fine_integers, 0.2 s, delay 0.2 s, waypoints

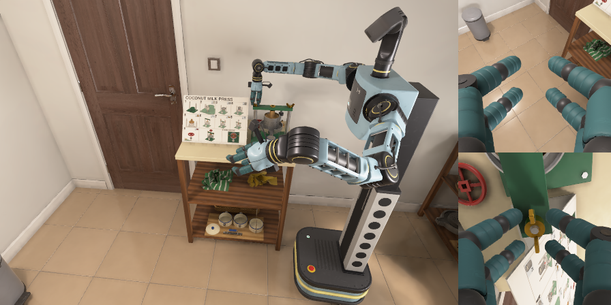R 566 -400 255, 0 0 -100, 12 99 0, 21, tips 19 -19 131, 19 18 131, -19 19 131, -19 -18 131. L 551 535 476, 70 -44 -56, -53 -85 0, 25, tips 19 20 131, 19 -21 131, -19 -21 131, -19 20 131. Base. Camera 474 1133 907, 14 -82 -56, -99 -17 0
56595,-39958,25477,-1839,-31356,38,2120,1888,-1901,13105,1857,1839,13096,-1857,1891,13130,-1857,-1834,13118,55055,53482,47564,24673,-7022,13073,2488,1875,2040,13107,1857,-2068,13124,-1857,-2057,13114,-1857,2015,13069,0,0,0

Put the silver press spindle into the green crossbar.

56619,-39922,27173,-1881,-31377,44,2553,1861,-2113,13107,1857,2113,13093,-1857,2084,13058,-1857,-2085,13090,55058,53487,47569,24722,-7026,13026,2470,1872,2073,13080,1857,-2098,13052,-1857,-2126,13073,-1857,2053,13056,1,-9,-7
